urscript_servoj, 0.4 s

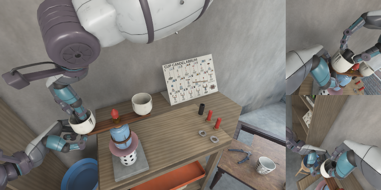R joints 131 12 -113 91 80 -55 70, 747 165 396, 1 0 -100, 96 29 1, 33, tips 21 30 153, 34 84 155, 9 82 154. L joints 46 29 -9 88 92 -71 22, 749 165 290, -25 -90 -37, -96 27 0, 19, tips 24 -30 133, 26 -85 136, 9 -55 78. Torso joints 533. Camera 374 142 652, 69 -41 -59, -57 -81 -10
servoj([2.2877, 0.2111, -1.9790, 1.5930, 1.3983, -0.9637, 1.2135]) # right
rq_move(185) # right
set_thumb([0.021, 0.030, 0.153]) # right
set_index([0.034, 0.084, 0.155]) # right
set_middle([0.009, 0.082, 0.154]) # right
servoj([0.8108, 0.5066, -0.1549, 1.5429, 1.6125, -1.2448, 0.3870]) # left
rq_move(213) # left
set_thumb([0.024, -0.030, 0.133]) # left
set_index([0.026, -0.085, 0.136]) # left
set_middle([0.009, -0.055, 0.078]) # left
set_torso([0.533])

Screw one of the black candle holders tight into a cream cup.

servoj([2.1375, 0.3147, -1.8281, 1.5195, 1.6598, -0.8017, 0.3707]) # right
rq_move(179) # right
set_thumb([0.021, 0.031, 0.153]) # right
set_index([0.034, 0.086, 0.155]) # right
set_middle([0.009, 0.086, 0.154]) # right
servoj([0.8065, 0.5043, -0.1559, 1.5372, 1.6140, -1.2444, 0.3795]) # left
rq_move(245) # left
set_thumb([0.026, -0.040, 0.131]) # left
set_index([0.028, -0.073, 0.131]) # left
set_torso([0.535])
